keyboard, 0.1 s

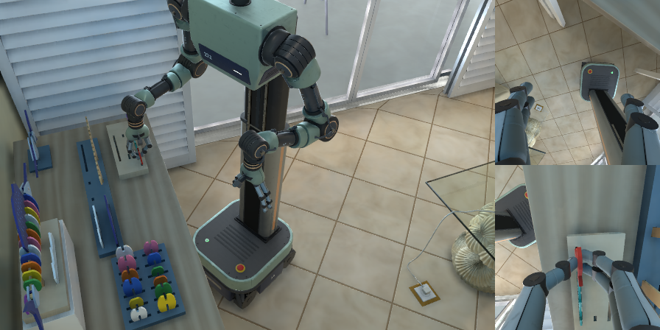R -404 1286 1301, -3 100 -7, -93 -5 -37, 1, tips 0 -7 144, 12 11 146, -12 11 147. L 44 1156 981, 0 100 0, -73 0 68, 126, tips 0 75 145, 12 -74 147, -12 -74 147. Base. Camera 1375, 2 72 70, 100 -3 0

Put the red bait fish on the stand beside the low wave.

R> f2 x1
